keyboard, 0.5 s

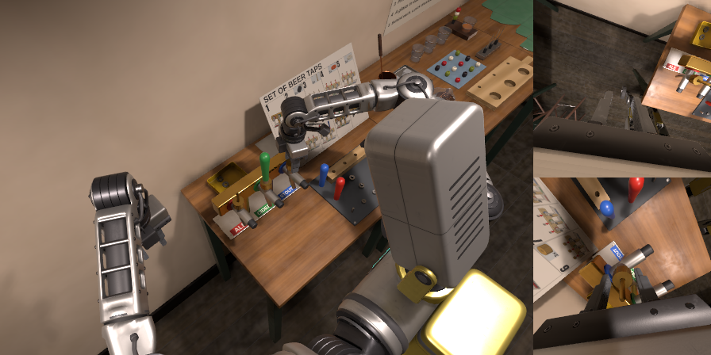R 53 867 650, 0 100 0, 30 0 -95, 42. L -255 700 311, 0 100 0, 72 0 70, 34. Base. Camera 1052, -2 82 57, 100 3 0

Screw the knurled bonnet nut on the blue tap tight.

R> x42
